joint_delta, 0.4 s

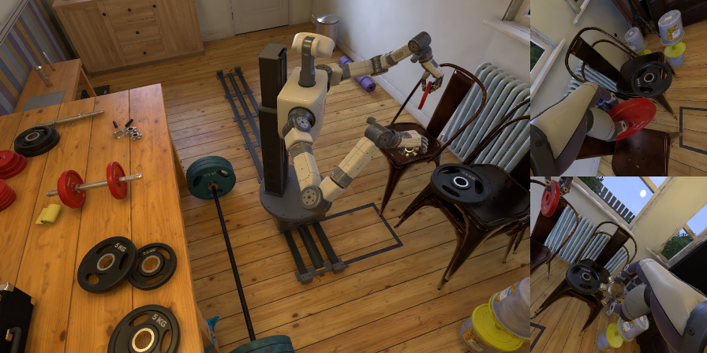R joints 60 59 -24 119 79 -72 14, 531 -221 955, 33 23 -91, 74 53 41, 39, tips 15 26 124, 21 76 125, 3 83 125, -12 76 122, -28 78 109. L joints 83 42 -42 98 68 -103 28, 581 230 961, 0 0 -100, -97 25 0, 11, tips 16 -33 124, 22 -59 126, 4 -58 125, -12 -57 121, -27 -55 109. Torso joints 453. Base. Camera 359 -1224 1806, -28 61 -74, 93 35 -6

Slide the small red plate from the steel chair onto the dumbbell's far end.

R498503502503502501501485t503531489i499488498m502479494r500500500l500500500 L505498501499502495501489t501468486i498519492m501508496r500501500l501501499 B501499475
